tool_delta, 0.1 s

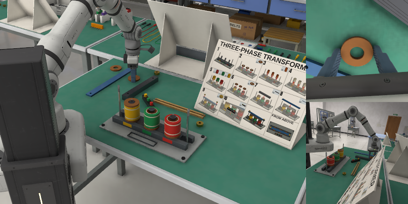R -94 806 1540, 0 100 0, -2 0 -100, 58. Base. Camera 1620, 0 52 85, 100 0 0

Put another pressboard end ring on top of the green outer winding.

R500501496500500500490 B500500500
